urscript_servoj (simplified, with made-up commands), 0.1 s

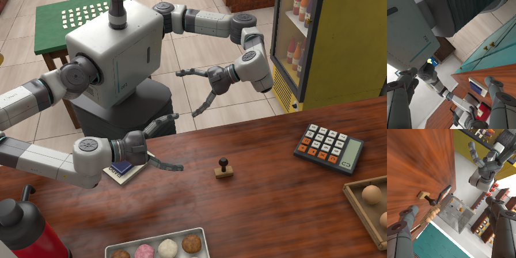R joints 56 102 -51 121 -6 35 52, 561 -285 120, 51 82 -26, -42 51 75, 126, tips 0 -73 145, 12 72 147, -12 72 147. L joints 101 22 -85 79 -30 92 49, 450 -68 101, -76 -48 -44, 63 -41 -66, 126, tips 0 73 146, 12 -72 147, -12 -72 147. Torso joints 151. Camera 1016 -754 791, -46 56 -69, 82 57 -8
right: servoj([0.9760, 1.7813, -0.8855, 2.1099, -0.1056, 0.6116, 0.9024])
right: rq_move(0)
right: set_thumb([0.000, -0.073, 0.145])
right: set_index([0.012, 0.072, 0.147])
right: set_middle([-0.012, 0.072, 0.147])
left: servoj([1.7557, 0.3754, -1.4775, 1.3767, -0.5317, 1.6073, 0.8571])
left: rq_move(0)
left: set_thumb([0.000, 0.073, 0.146])
left: set_index([0.012, -0.072, 0.147])
left: set_middle([-0.012, -0.072, 0.147])
set_torso([0.151])

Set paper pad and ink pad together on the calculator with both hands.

right: servoj([1.1061, 1.8161, -1.0808, 2.1750, 0.2376, 0.4895, 0.8007])
right: set_thumb([0.000, -0.073, 0.146])
left: servoj([1.6740, 0.4265, -1.4780, 1.4613, -0.4309, 1.4563, 1.0514])
left: set_thumb([0.000, 0.073, 0.145])
left: set_index([0.012, -0.072, 0.146])
left: set_middle([-0.012, -0.072, 0.146])
